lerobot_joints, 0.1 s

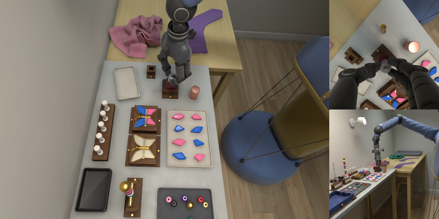R joints 120 28 -117 108 -70 21 47, 734 -108 88, 0 0 -100, -51 86 0, 14, tips 0 -18 176, 15 17 177, -15 19 177. Torso joints 543. Camera 873 327 637, -14 -47 -87, -98 18 6
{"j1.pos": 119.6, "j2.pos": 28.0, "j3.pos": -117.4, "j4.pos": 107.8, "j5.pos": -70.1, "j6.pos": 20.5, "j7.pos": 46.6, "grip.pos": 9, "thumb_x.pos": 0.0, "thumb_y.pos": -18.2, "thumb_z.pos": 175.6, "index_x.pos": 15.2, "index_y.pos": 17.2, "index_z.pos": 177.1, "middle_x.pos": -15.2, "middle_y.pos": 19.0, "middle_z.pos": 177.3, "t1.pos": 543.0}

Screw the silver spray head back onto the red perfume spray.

{"j1.pos": 117.9, "j2.pos": 28.7, "j3.pos": -114.8, "j4.pos": 108.0, "j5.pos": -72.5, "j6.pos": 19.1, "j7.pos": 70.9, "grip.pos": 0, "thumb_x.pos": 0.0, "thumb_y.pos": 7.8, "thumb_z.pos": 162.9, "index_x.pos": 15.2, "index_y.pos": -2.0, "index_z.pos": 169.2, "middle_x.pos": -15.2, "middle_y.pos": -3.0, "middle_z.pos": 168.3, "t1.pos": 542.8}
